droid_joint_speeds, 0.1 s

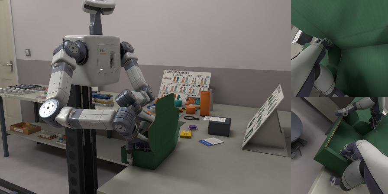R joints 28 37 -22 79 79 -92 -84, 505 -278 828, 0 0 -100, -11 99 0, 45, tips 15 17 124, 21 77 126, 4 78 126, -12 77 122, -28 79 109. L joints 39 -12 -70 78 -8 -113 100, 479 -109 857, 6 3 -100, -79 -62 -7, 96, tips 15 36 106, 21 -130 107, 4 -130 108, -13 -131 104, -31 -125 83. Torso joints 743. Base. Camera 1060 -1052 1280, -53 82 -20, 84 55 0

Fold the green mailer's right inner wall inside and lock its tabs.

[0.00, -0.01, 0.00, -0.03, 0.00, 0.01, -0.02, 0.54, 0.000, 0.000, 0.000, 0.000, 0.000, 0.000, 0.000, -0.016, -0.015, 0.000, 0.000, 0.000, 0.000, 0.000, 0.000, 0.00, -0.01, 0.00, -0.02, 0.00, 0.00, 0.00, 0.00, 0.000, 0.000, 0.000, 0.000, 0.000, 0.000, 0.000, 0.000, 0.000, 0.000, 0.000, 0.000, 0.000, 0.000, 0.000, 0.000, 0.000, 0.000, 0.00]
